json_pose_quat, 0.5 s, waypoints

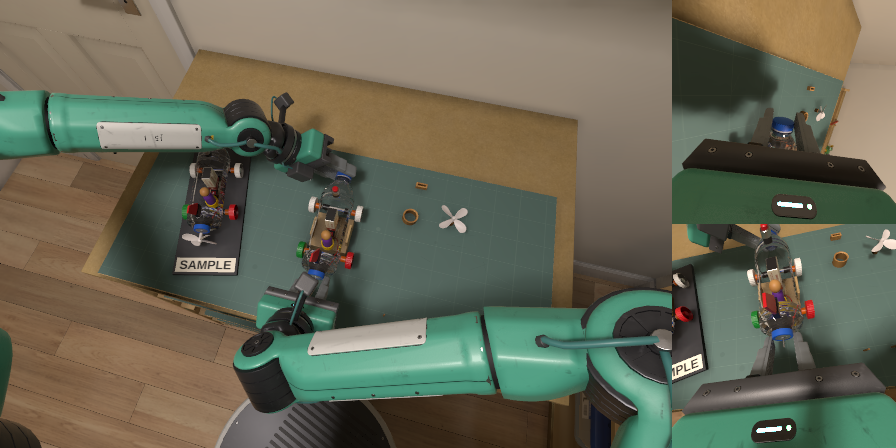R 396 190 71, 66 24 -71, 36 -93 1, 27. L 601 272 70, 41 -60 -68, 25 -65 72, 30. Base. Camera 306 61 700, 29 24 -93, 58 -82 -3
{"right": {"position": [0.396, 0.190, 0.071], "rotation": [0.064, -0.908, -0.169, -0.378], "gripper": 0.027}, "left": {"position": [0.601, 0.272, 0.070], "rotation": [0.371, 0.895, 0.200, 0.149], "gripper": 0.030}, "base": [0.000, 0.000, 0.000]}

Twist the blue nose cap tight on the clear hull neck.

{"right": {"position": [0.396, 0.189, 0.072], "rotation": [0.070, -0.909, -0.166, -0.377], "gripper": 0.001}, "left": {"position": [0.600, 0.273, 0.068], "rotation": [0.490, 0.832, 0.199, 0.168], "gripper": 0.024}}
